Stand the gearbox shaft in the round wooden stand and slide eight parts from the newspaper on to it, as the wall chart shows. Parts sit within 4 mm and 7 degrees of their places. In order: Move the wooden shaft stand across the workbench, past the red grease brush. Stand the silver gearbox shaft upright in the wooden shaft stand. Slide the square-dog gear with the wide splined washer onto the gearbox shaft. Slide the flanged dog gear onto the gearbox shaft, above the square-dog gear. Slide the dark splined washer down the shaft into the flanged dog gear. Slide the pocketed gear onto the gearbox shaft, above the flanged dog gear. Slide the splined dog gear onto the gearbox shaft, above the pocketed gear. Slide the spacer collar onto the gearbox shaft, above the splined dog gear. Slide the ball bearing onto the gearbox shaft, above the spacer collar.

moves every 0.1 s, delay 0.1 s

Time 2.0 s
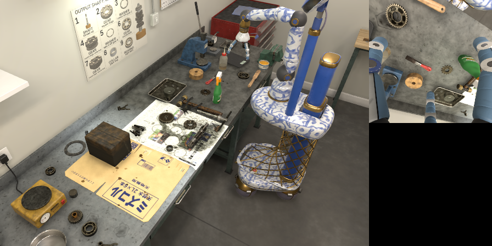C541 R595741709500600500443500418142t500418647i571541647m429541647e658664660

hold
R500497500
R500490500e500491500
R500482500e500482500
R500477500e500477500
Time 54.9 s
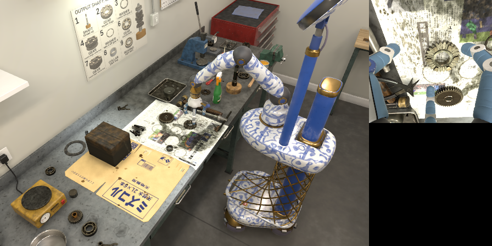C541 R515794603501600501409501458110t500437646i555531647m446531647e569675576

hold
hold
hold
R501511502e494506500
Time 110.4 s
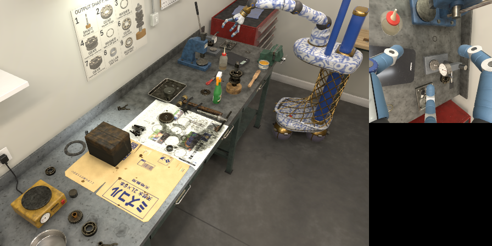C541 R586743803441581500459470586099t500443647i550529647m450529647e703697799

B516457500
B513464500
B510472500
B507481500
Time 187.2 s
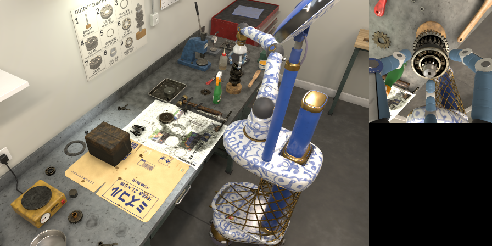C541 R590756694500600500589500455072t500456646i538522646m462522646e623694620

hold
R500487500
R500473499t500497501i503502501m497501501
R500461494t500491501i508504501m492504501
R501457489t500486500i512507500m488507500
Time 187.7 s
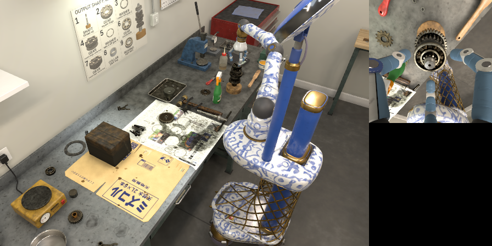C541 R590749694500600500589500455076t500454647i540523647m461523647e622693619

R502456482t500484500i514508500m485508500
R502459477t500485500i514508500m486508500
R502467479t500490500
R501476484i505503499m495503499
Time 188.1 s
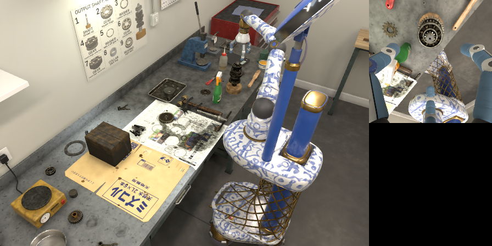C541 R591731686500600500589500455114t500435647i556532647m444532647e622684613

R500488491
hold
hold
hold
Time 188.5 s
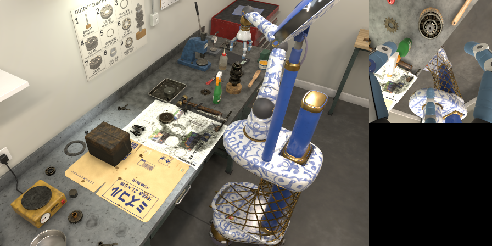C541 R591727683500600500589500455120t500432647i559534646m441534646e623680610

hold
hold
hold
hold
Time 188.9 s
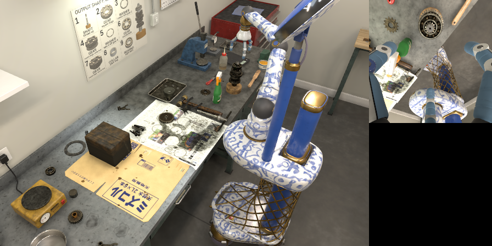C541 R591727683500600500589500455121t500432647i559534646m441534646e623680610

hold
hold
hold
hold
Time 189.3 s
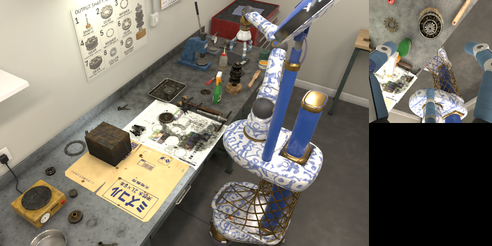C541 R591727683500600500589500455121t500432647i559534646m441534646e623681610

done
